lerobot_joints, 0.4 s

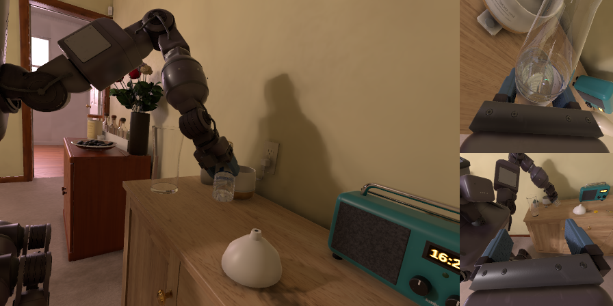R joints 70 41 13 135 -62 71 -6, 482 -117 404, -17 98 -7, 98 17 -1, 94. L joints 32 134 -50 118 63 -43 -7, 497 666 118, 16 60 -79, 78 41 47, 57. Torso joints 114. Camera 1037 247 297, -77 61 -17, 60 79 12
{"right_j1.pos": 69.8, "right_j2.pos": 40.9, "right_j3.pos": 12.5, "right_j4.pos": 134.5, "right_j5.pos": -61.9, "right_j6.pos": 71.2, "right_j7.pos": -6.2, "right_grip.pos": 100, "left_j1.pos": 31.8, "left_j2.pos": 134.4, "left_j3.pos": -49.8, "left_j4.pos": 117.9, "left_j5.pos": 62.6, "left_j6.pos": -42.5, "left_j7.pos": -7.4, "left_grip.pos": 61, "t1.pos": 114.3}

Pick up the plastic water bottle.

{"right_j1.pos": 69.7, "right_j2.pos": 40.9, "right_j3.pos": 12.5, "right_j4.pos": 134.5, "right_j5.pos": -61.9, "right_j6.pos": 71.3, "right_j7.pos": -6.2, "right_grip.pos": 100, "left_j1.pos": 35.4, "left_j2.pos": 132.6, "left_j3.pos": -56.4, "left_j4.pos": 109.7, "left_j5.pos": 71.9, "left_j6.pos": -26.0, "left_j7.pos": -9.9, "left_grip.pos": 56, "t1.pos": 114.5}
